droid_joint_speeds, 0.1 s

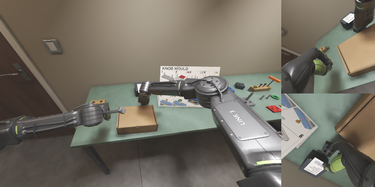R joints 90 12 -117 65 70 -48 -113, 687 -88 912, 93 2 -37, -37 -2 -93, 28, tips 15 25 125, 23 68 125, 6 68 126, -10 40 66, -21 39 59. L joints 74 44 -87 124 33 -88 88, 469 142 952, 9 2 -100, -99 -13 -10, 0, tips 15 -41 124, 23 -50 125, 6 -50 125, -10 -41 60, -21 -40 55. Torso joints 455. Base. Head -5 41. Camera 109 -7 1432, 75 -7 -66, -9 -100 0

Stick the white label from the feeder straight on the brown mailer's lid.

[-0.22, -0.22, 0.07, -0.61, 0.18, 0.12, -0.40, 0.71, 0.000, 0.000, 0.000, 0.000, 0.000, 0.000, 0.000, 0.000, 0.000, 0.000, 0.000, 0.000, 0.000, 0.000, 0.000, 0.00, 0.00, 0.00, -0.01, 0.00, 0.01, 0.00, 1.00, 0.000, 0.000, 0.000, 0.000, 0.000, 0.000, 0.000, 0.000, 0.000, 0.000, 0.000, 0.000, 0.000, 0.000, 0.000, 0.000, 0.000, 0.000, 0.00, 0.00, 0.00]
